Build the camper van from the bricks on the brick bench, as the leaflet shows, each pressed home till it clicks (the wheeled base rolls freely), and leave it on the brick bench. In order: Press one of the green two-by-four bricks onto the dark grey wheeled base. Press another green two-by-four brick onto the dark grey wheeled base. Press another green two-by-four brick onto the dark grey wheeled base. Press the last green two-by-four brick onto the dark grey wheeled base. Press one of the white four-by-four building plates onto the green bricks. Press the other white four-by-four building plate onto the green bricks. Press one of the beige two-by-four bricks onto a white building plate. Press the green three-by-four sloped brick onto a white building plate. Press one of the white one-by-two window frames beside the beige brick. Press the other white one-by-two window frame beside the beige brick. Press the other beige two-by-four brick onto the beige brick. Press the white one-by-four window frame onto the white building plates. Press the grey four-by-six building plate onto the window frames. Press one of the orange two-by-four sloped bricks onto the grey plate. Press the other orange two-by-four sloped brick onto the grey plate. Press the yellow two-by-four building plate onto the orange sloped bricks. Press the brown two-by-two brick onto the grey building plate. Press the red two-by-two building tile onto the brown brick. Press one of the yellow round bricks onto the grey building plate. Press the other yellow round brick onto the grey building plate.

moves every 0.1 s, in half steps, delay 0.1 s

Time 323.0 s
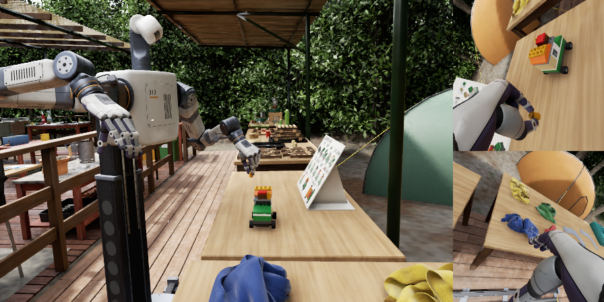C508 R437528449500600500588500453096t515488623i521606624m504606625r487607622l472604602e336488477 L526578607517598512444499583004t516468624i517442626m507455564r490458557l478459551e466551694

L502482358500556500500e615540398
L500486358500556502500e600542381
L500488358498556500500t503491498
L500494372498552500500
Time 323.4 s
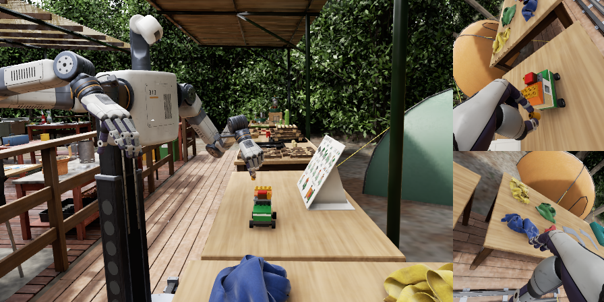C508 R437528449500600500588500453096t515488623i521606624m504606625r487607622l472604602e336488477 L526575580520598506478499598004t516468624i517442626m507455564r490458557l478459551e489558676

L500498392498544500500
L501504426498530502500
L501508456498518500500
L500508482
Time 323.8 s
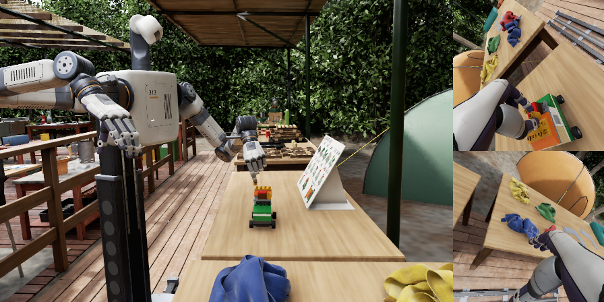C508 R437528448500600500588500453096t515488623i521606624m504606625r487607622l472604602e336489477 L526575561521598500505499600004t517468625i517442626m507455564r490458557l478459551e501560657

Lt500491497
hold
hold
hold
